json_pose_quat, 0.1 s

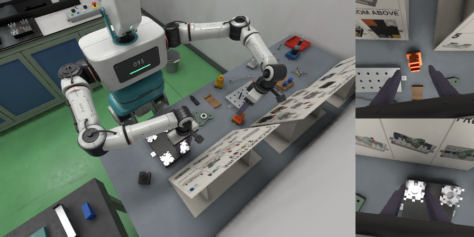R 447 4 865, 0 0 -100, -1 -100 0, 51. L 489 353 936, -17 -3 -99, 15 -99 0, 73. Base. Camera 720 -208 1630, -46 31 -83, 59 80 -2
{"right": {"position": [0.447, 0.004, 0.865], "rotation": [0.002, -1.000, 0.003, -0.001], "gripper": 0.051}, "left": {"position": [0.489, 0.353, 0.936], "rotation": [0.006, 0.993, 0.077, -0.086], "gripper": 0.073}, "base": [0.000, 0.000, 0.000]}

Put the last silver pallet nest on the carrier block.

{"right": {"gripper": 0.066}, "left": {"position": [0.490, 0.353, 0.936]}}
